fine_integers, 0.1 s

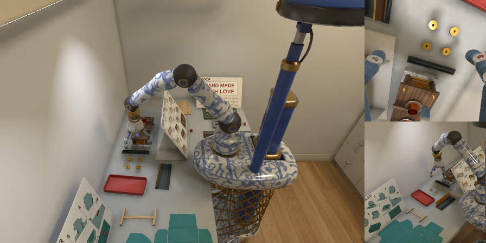R 540 -66 151, 0 -2 -100, 97 -25 1, 134, tips 0 -74 147, 65 38 147, -65 38 147. Base. Camera 308 827 993, -1 -78 -62, -100 1 1
54005,-6607,15136,24709,19085,-184,13385,0,-7418,14702,6503,3772,14684,-6540,3757,14690,0,0,0

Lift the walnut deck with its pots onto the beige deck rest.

54124,-11710,15512,25281,18154,-305,14210,0,-8218,14702,7117,4080,14634,-7111,4105,14641,5,-4,-3
